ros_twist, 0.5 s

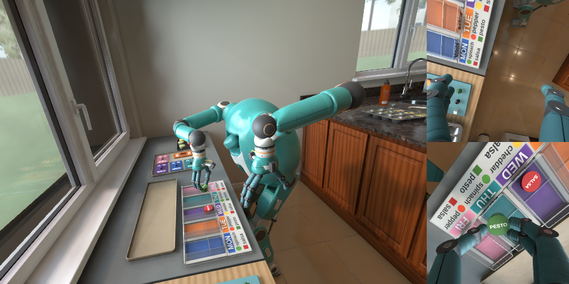R 380 150 85, 1 1 -100, 81 59 2, 33, tips 0 -26 145, 12 26 146, -12 23 146. L 252 483 192, -1 2 -100, -100 -5 1, 126, tips 0 83 141, 12 -82 142, -12 -82 142. Base. Camera 582 982 604, -29 -89 -34, -93 34 -9

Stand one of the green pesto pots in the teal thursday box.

right_twist: {linear: {x: -0.001, y: 0.013, z: -0.006}, angular: {x: 0.00, y: 0.00, z: 0.00}}
right_gripper: {position: 0.018}
right_thumb: {thumb_x: 0.000, thumb_y: 0.000, thumb_z: 0.000}
right_index: {index_x: 0.000, index_y: 0.000, index_z: 0.000}
right_middle: {middle_x: 0.000, middle_y: 0.000, middle_z: 0.000}
left_twist: {linear: {x: 0.000, y: 0.000, z: 0.000}, angular: {x: 0.00, y: 0.00, z: 0.00}}
left_gripper: {position: 0.126}
left_thumb: {thumb_x: 0.000, thumb_y: 0.000, thumb_z: 0.000}
left_index: {index_x: 0.000, index_y: 0.000, index_z: 0.000}
left_middle: {middle_x: 0.000, middle_y: 0.000, middle_z: 0.000}
cmd_vel: {linear: {x: 0.000, y: 0.000}, angular: {z: 0.000}}
